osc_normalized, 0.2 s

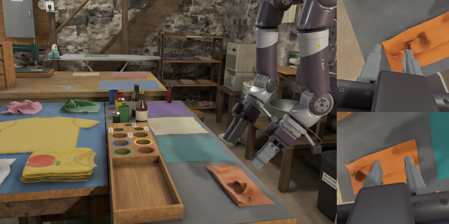R 405 -92 118, 57 16 -80, -8 -97 -25, 40. L 405 95 119, 57 -15 -81, -49 -85 -19, 40. Base. Camera 822 812 486, -21 -94 -28, -98 21 3

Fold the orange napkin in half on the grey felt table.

[0.023, 0.001, 0.000, 0.072, 0.088, -0.150, 0.14, 0.023, 0.008, -0.005, 0.084, 0.042, -0.104, 0.16, 0.000, 0.000, 0.000]
